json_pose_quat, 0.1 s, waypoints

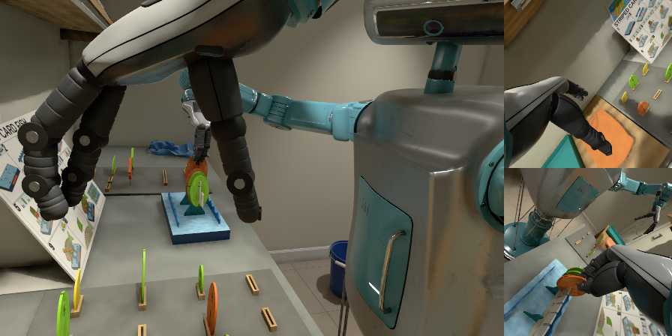R 494 -315 190, 9 6 -99, -35 94 3, 0, tips 15 38 125, 24 53 126, 7 52 126. L 450 288 317, 0 0 -100, -100 0 0, 96, tips 15 12 123, 21 -106 124, 4 -106 125. Base. Camera 404 482 399, -6 -96 -28, -99 4 9
{"right": {"position": [0.494, -0.315, 0.190], "rotation": [0.049, -0.178, 0.983, 0.024], "gripper": 0.000, "thumb": [0.015, 0.038, 0.125], "index": [0.024, 0.053, 0.126], "middle": [0.007, 0.052, 0.126]}, "left": {"position": [0.450, 0.288, 0.317], "rotation": [0.001, 0.708, -0.706, 0.001], "gripper": 0.096, "thumb": [0.015, 0.012, 0.123], "index": [0.021, -0.106, 0.124], "middle": [0.004, -0.106, 0.125]}, "base": [0.000, 0.000, 0.000]}

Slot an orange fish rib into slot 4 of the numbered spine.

{"right": {"position": [0.495, -0.313, 0.184], "rotation": [0.035, -0.178, 0.983, 0.021], "thumb": [0.015, 0.043, 0.124], "index": [0.024, 0.050, 0.125], "middle": [0.006, 0.049, 0.125]}, "left": {"position": [0.450, 0.289, 0.317], "rotation": [-0.001, 0.707, -0.707, 0.000]}}
